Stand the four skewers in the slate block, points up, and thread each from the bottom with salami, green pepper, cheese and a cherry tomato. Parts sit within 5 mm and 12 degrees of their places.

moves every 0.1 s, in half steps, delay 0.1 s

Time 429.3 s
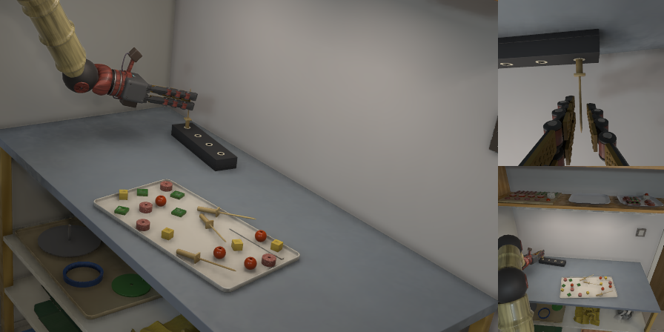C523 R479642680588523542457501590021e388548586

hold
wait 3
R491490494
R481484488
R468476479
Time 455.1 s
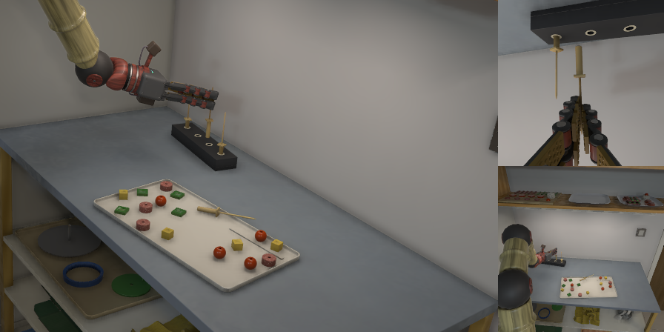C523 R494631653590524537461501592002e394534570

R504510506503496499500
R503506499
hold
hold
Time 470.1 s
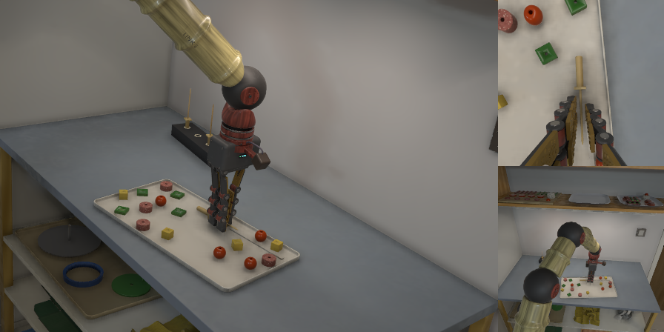C523 R509664566496600504575501566012e432531536

hold
hold
hold
hold
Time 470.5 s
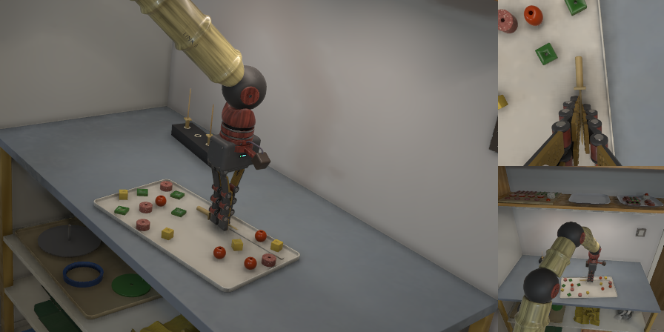C523 R509664566496600504575501566002e432531536

hold
hold
hold
R498488499
R498478499
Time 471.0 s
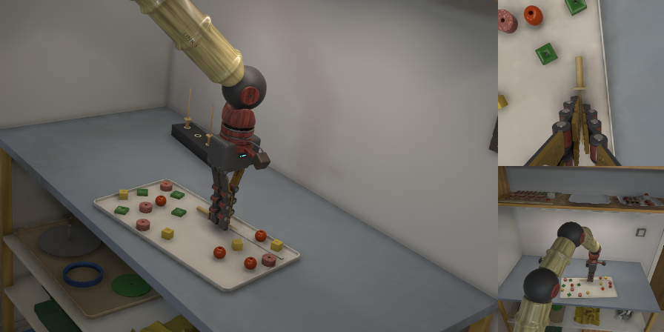C523 R509663566496600504575501566002e432531535

R499460502
R498446506
R496440516
R494446526
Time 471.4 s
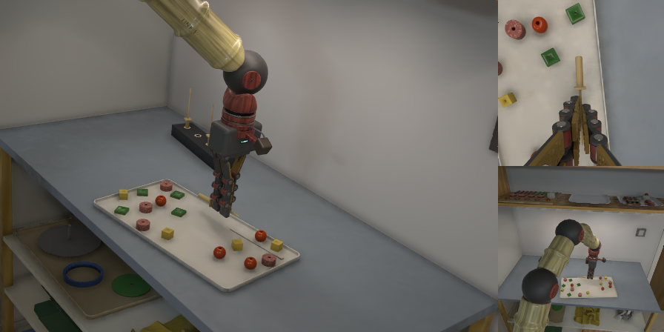C523 R509653567496600504575500566002e428526535

R495460524
R496474516
hold
R498494499
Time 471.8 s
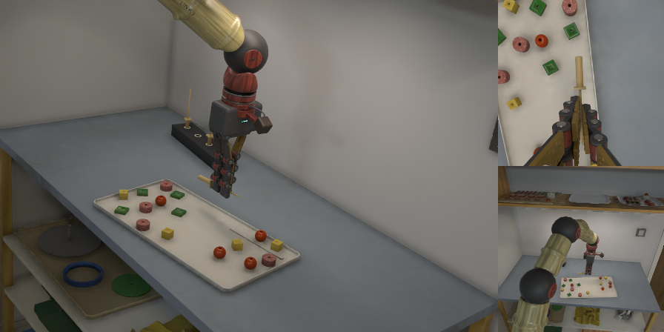C523 R508648571496600504575501566002e426524536

hold
hold
R497496503498500499500
R492494510493498497500
R486492520484496496500
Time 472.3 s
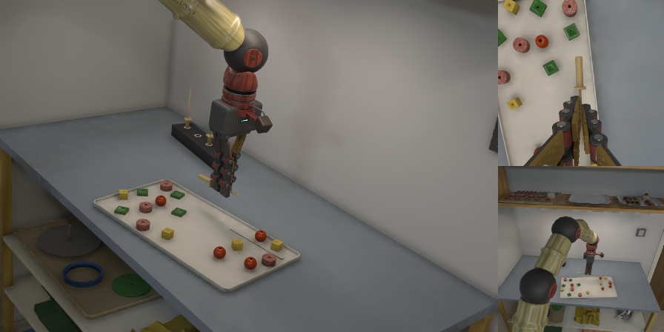C523 R508648572496600503575501566002e426524537

R480488529478494496500
R474488537472492495500
R470486544468492494500
R470486548466490489500
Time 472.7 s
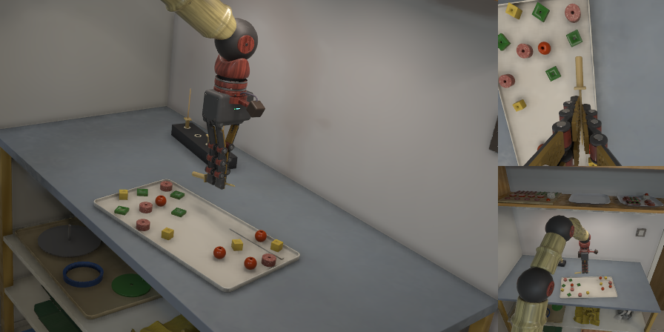C523 R503646578500599485572511569002e422525547

R472486549467486485500
R473486547468486483500
R474486548471486482500
R476486549474484479500
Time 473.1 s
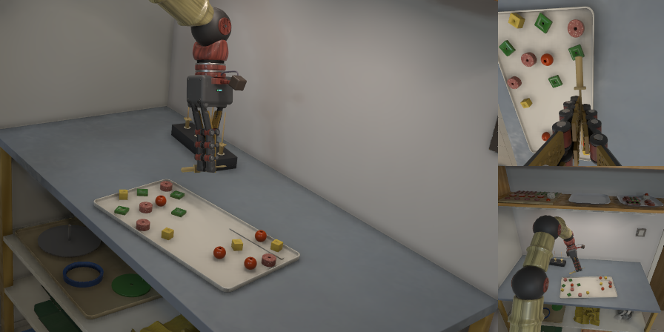C523 R498644589513592462567520571002e416527560

R476488549475484477500
R478488549477482476500
R480488550479480477500
R483488549482480476500
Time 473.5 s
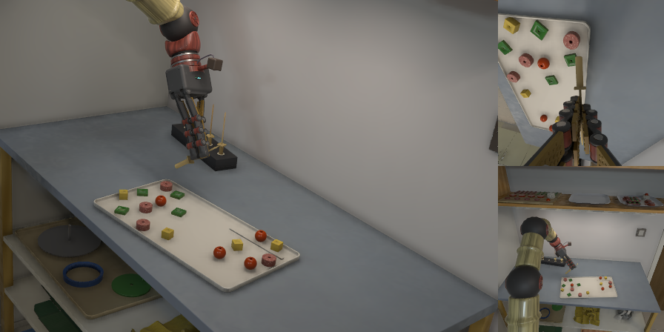C523 R493641600533580450561522576002e408530571

R483488549484478474500
R484488550485478473500
R484486550488476471500
R486490551491474473500
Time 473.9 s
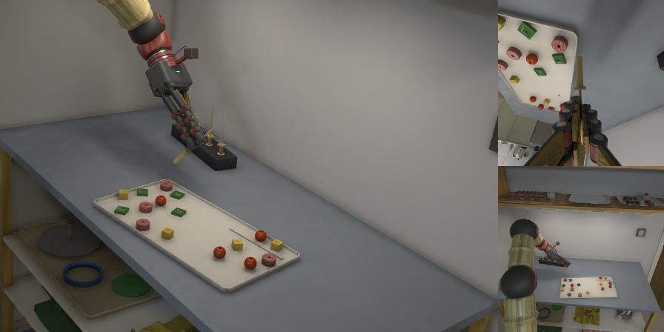C523 R490639612556565448553521582002e401533579

R487490553493472474500
R490490552495472474500
R490490552497472475500
R492490553499470476500
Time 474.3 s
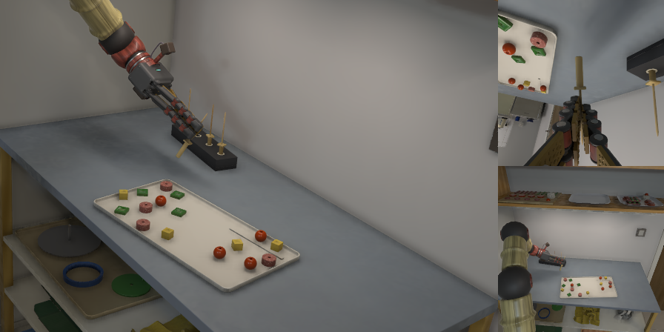C523 R488638624576549458539516591002e394535583

R492490553500470478500
R494492553502468479500
R496492554504468480500
R496492554506466481500
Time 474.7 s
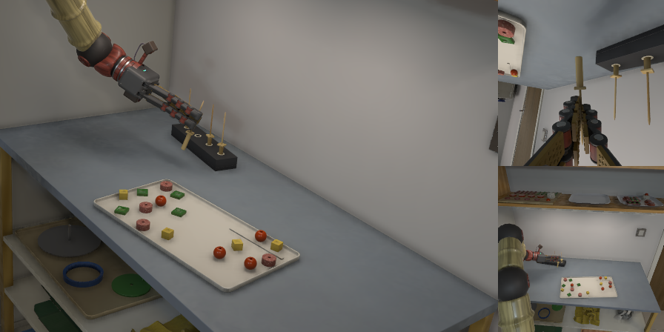C523 R486637636591536477520512597002e390537585

R497492555507466483500
R498492553506464485500
R498492553506464485500
R500494554509464488500
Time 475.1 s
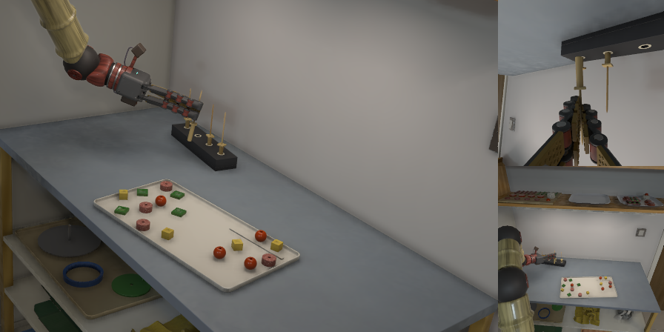C523 R486636648597524502496507600002e389539585

R502494555510464491500
R505494553509464493500
R506496550507466492500
R505498543507470494500
